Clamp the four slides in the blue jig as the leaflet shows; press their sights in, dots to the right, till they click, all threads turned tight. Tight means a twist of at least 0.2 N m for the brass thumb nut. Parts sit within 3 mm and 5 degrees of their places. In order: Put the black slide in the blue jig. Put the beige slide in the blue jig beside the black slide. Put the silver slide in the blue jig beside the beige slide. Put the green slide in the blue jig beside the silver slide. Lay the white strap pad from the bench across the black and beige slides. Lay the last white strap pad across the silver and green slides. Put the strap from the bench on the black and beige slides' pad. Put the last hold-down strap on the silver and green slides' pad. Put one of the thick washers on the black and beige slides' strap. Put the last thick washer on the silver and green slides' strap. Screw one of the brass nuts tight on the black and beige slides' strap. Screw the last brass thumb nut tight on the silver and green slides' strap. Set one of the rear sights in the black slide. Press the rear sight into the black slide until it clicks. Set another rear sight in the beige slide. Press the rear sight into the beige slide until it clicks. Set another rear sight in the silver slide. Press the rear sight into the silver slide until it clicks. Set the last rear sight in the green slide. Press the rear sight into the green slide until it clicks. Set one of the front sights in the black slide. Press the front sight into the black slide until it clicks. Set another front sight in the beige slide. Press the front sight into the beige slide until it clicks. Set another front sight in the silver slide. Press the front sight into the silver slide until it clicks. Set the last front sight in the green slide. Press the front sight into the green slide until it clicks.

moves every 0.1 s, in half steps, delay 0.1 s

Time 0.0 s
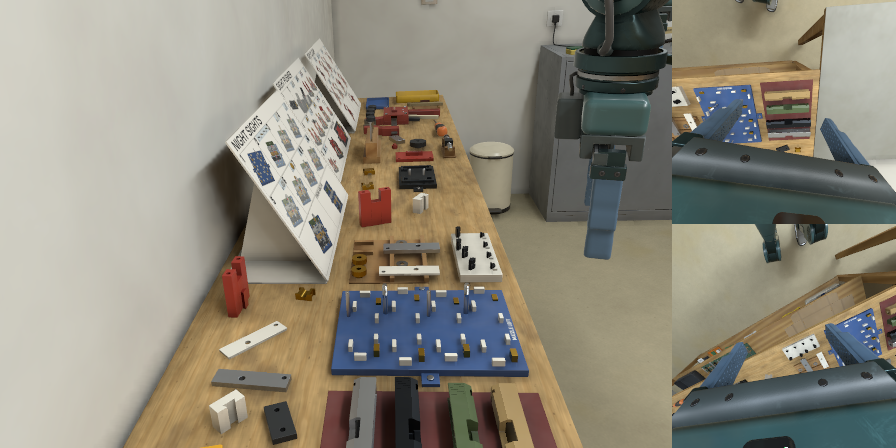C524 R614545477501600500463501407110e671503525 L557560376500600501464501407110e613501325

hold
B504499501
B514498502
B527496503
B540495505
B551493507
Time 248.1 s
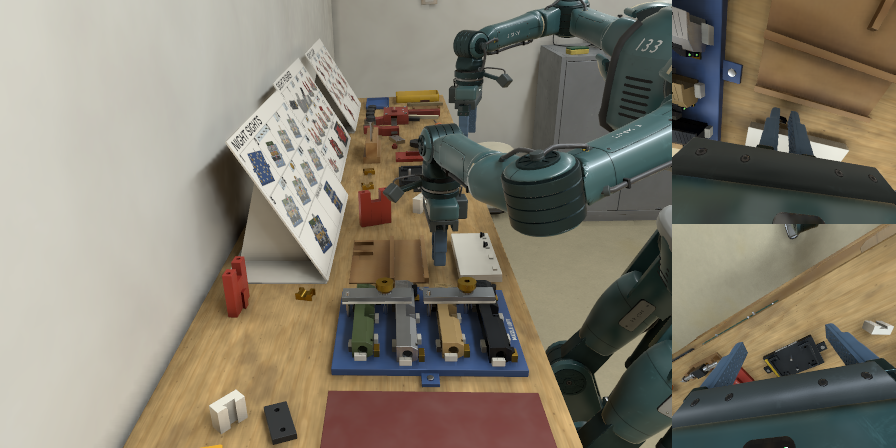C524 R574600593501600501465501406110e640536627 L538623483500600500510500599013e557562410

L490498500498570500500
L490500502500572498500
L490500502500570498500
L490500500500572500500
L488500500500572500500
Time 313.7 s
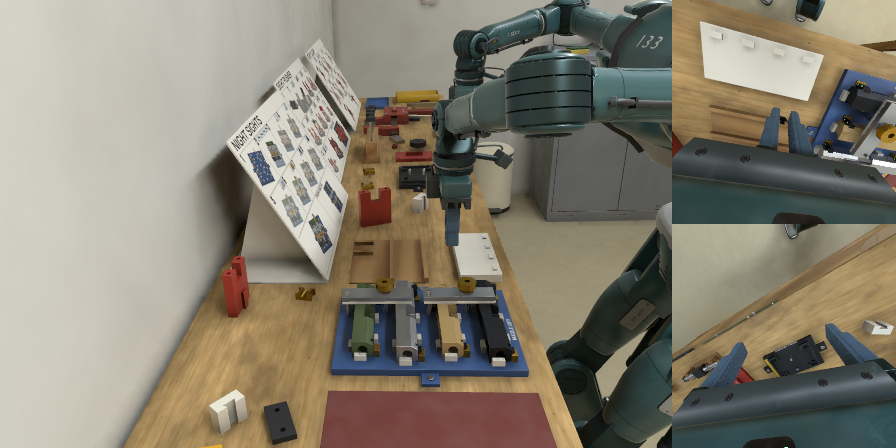C524 R574600593501600501465501406110e640535627 L540613477500600501492501400013e556535408

L456492447
L458492444
L460494444
L464494441e521496466
L469496438e523494466
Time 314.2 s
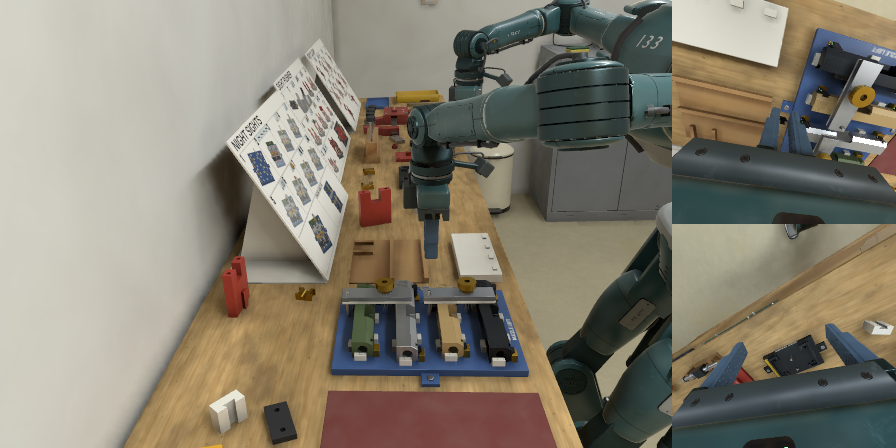C524 R574600593501600501465501406110e640535627 L530611463500600500492500400013e562535397

L473496438
L479498435
L485500434
L487500433
L485500434500500500500
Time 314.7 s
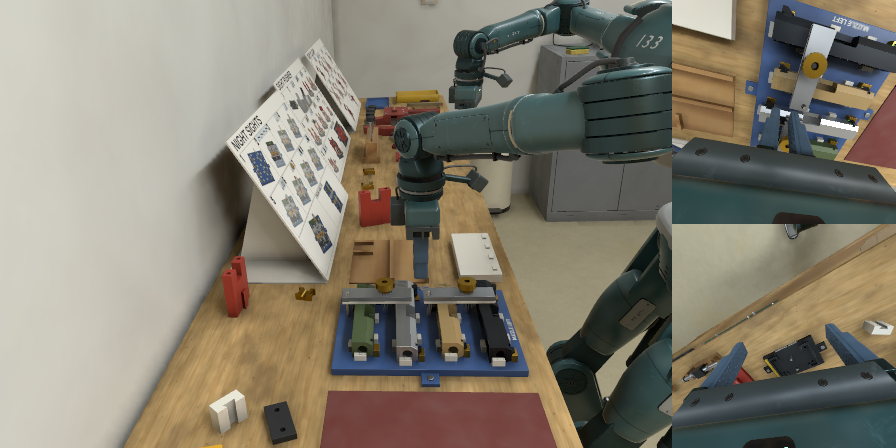C524 R574600593501600501465501406110e640535627 L524611443500600500492500400013e569536387

L477500437502500500500
L469502440506500499500
L460504446508500499500
L457504449510500500500
L455502451510500500500
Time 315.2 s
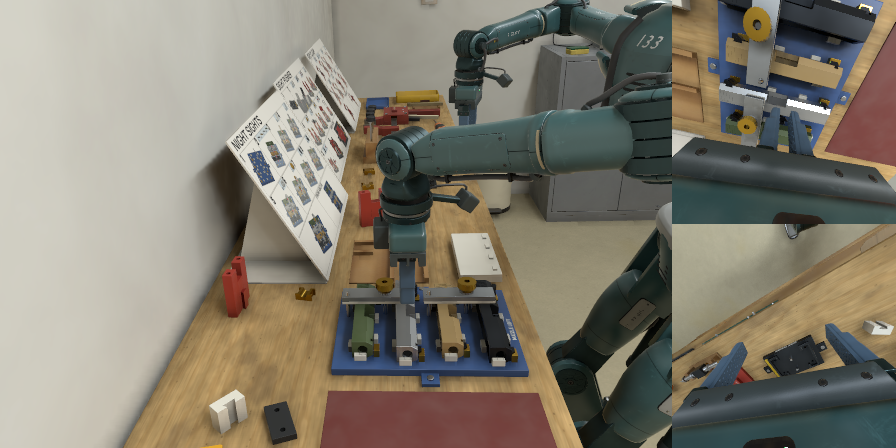C524 R574600593501600501465501406110e640535627 L516611429500600506492506401013e575539381

L455504451510498500500e500500500
L458510458508498499500e495504505
L468518467506500499500e495510505
L482530481504500499500e495512505
L493530493
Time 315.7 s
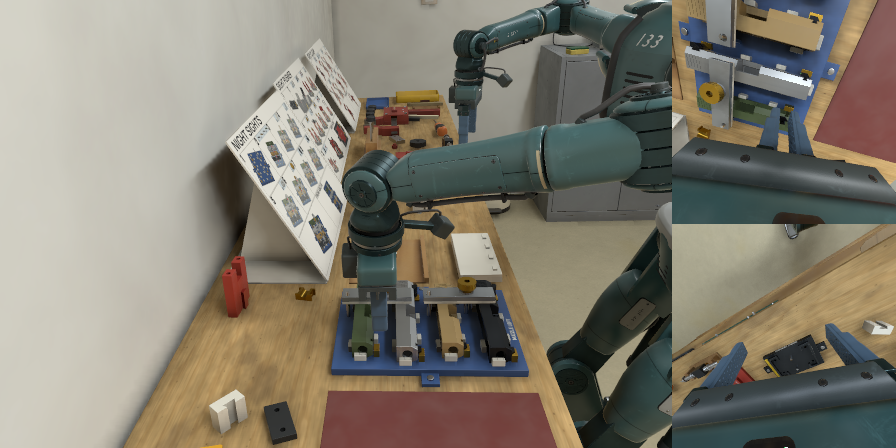C524 R574600593501600501465501406110e640534627 L507616419501599513493513401013e573541382

L500520500
hold
hold
hold
L500504500500500502496
L500508500500500502504
